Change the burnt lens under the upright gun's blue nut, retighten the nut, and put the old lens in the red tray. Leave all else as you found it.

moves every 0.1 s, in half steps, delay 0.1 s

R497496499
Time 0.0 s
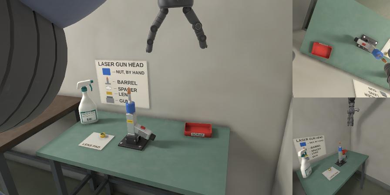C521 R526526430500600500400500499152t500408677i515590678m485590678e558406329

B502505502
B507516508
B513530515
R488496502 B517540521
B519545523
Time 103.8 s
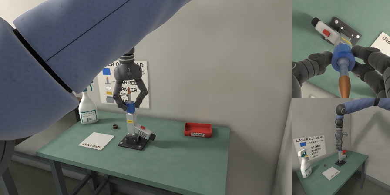C521 R481587451500600500400500495027t500475677i515526678m485524678e542466367

R497496492498592501500i500487496e512524504
R497496492498592501500e510526508
R496496493500592500500
R496496493500592500500
R497496495500592500500
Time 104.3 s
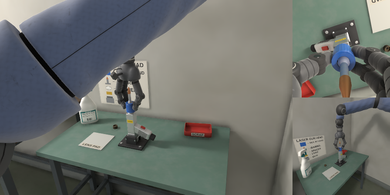C521 R481587450500600500433500574027t500476677i515526678m485524678e545470367

R495496496500592500500e506518506
R495496496500592500500
R496496498498586501500e498498504
R496496498500574500500e491484501
R496496498500552500500
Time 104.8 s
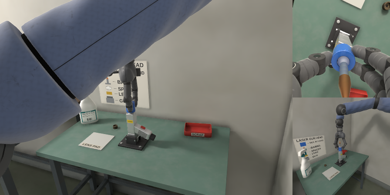C521 R481587450500600500512500599027t500475677i515526678m485524678e545472367

R497496499500522500500
hold
hold
Rt500511496i500490497m500493498
R497494499500498500500t500504499i500496499m500498499
R497494499500488500500t500499500i500501500m500501500
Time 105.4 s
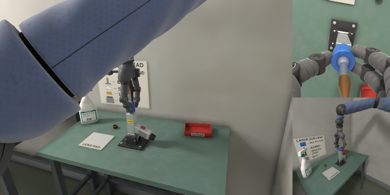C521 R480587450500600500528500596027t500475677i515526678m485524678e544471367

R499494498500476500500t500498500i500502500m500502500
R499494498500452500500t500497500i500503500m500504500
R499496498500430500500t500497500i500504500m500504500
R499496498500418500500m500504500e486476497
R501498497502412499500t500497500i500501500m500502500
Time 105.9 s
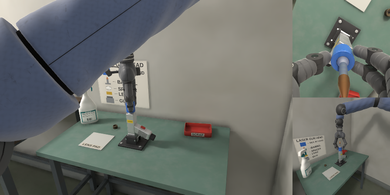C521 R481587450500600499485501599036t500471677i515530678m485528678e543468367

R501496497502406499500
R499498498500406500500
R500496500500406500500
R500496500500408500500
R500496500502408499500
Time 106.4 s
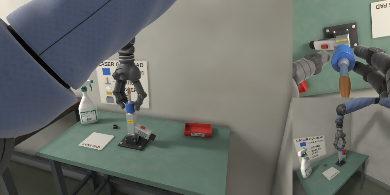C521 R481587450500600500413500550039t500468677i515531678m485529678e539462366

R498498501502406499500m500501500e492490503
R497496499500406500500
R499496498500408500500
R499496498502408499500
R497496499502408499500
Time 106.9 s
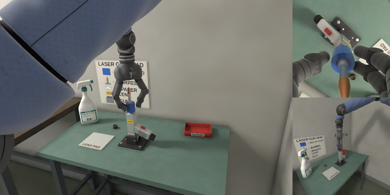C521 R481587451500600500407500463040t500468677i515531678m485530678e536456366

R497498499500408500500
R497498499500406500500
R497496499502408499500e487488502
R496494498502406499500
R498496497500406500500
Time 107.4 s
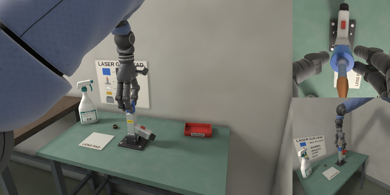C521 R481587451500600500472500404040t500468677i515531678m485530678e531451366

R497496499500404500500
R497498499502402499500
R496498498502404499500
R497496495500404500500
R497496495500402500500
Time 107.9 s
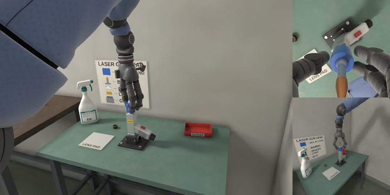C521 R480587451500600500560500420040t500468677i515531678m485530678e524444366

R498496497500402500500
R498496497500404500500
R498496497500402500500
R499498496500402500500e481486503
R498498497500404500500
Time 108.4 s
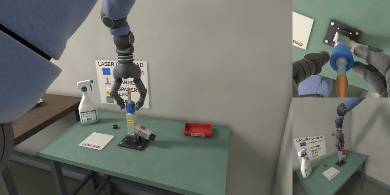C521 R480587450500600500600500502040t500468677i515531678m485530678e516437366

R499498496500406500500e483488504
R498496497500416500500e517512501
R499496498501434502500e548538500
R501498497500462500500e540534502
R501496497500488500500
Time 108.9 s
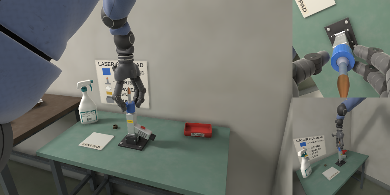C521 R480587450499600500571501570040t500468677i515531678m485530678e518437365

hold
hold
R496500498t500505499i500496500m500496500e507512507
Rt500506499i500495500e514518507
Rt500506500i500495500m500496500
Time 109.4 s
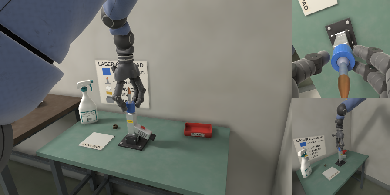C521 R480587450499600500570501572036t500470677i515529678m485529678e520439365

R499496498502504499500t500505500i500495500m500496500e512514504
R496496498502528499500t500499500i500500499m500496500e527528504
R496498498500554500500t500501499i500499499m500501500
R499498498498576501500t500506498i500494498m500496499
R497496499500590500500t500513497i500490498m500492498
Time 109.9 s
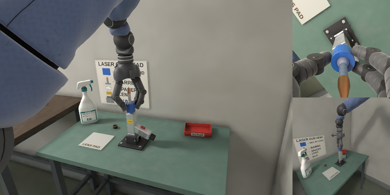C521 R480587450500600500587500549031t500473677i515527678m485527678e525444365

R497496499500596500500t500516495i500488497m500489497e526532507
R499496498500596500500i500488497
R500496500500598500500t500515495m500489497
R500496500500598500500
R499496498500596500500
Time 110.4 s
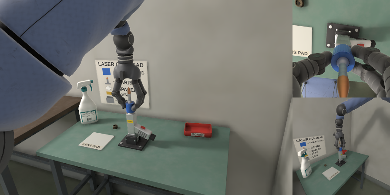C521 R480587451500600500592500460028t500475677i515526678m485525678e531450366

R501496497500596500500e520530506
R501496497500596500500
R501496497500592500500
R501496497500586500500
R501496497500588500500e503510505
